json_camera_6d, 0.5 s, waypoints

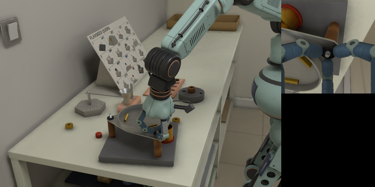R 49 125 1021, -4 82 57, -64 42 -65, 17, tips 0 -18 132, 15 8 132, -13 6 133. Base. Camera 647, -5 -91 -41
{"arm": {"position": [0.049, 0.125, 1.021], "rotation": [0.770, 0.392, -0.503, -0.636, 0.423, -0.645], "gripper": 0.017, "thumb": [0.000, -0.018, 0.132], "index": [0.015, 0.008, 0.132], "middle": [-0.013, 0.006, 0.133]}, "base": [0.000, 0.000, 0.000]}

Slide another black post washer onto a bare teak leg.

{"arm": {"position": [0.049, 0.132, 1.025], "rotation": [0.770, 0.392, -0.503, -0.636, 0.422, -0.646], "gripper": 0.002, "thumb": [0.000, -0.014, 0.130], "index": [0.014, 0.005, 0.132], "middle": [-0.011, 0.005, 0.131]}, "base": [0.000, 0.000, 0.000]}
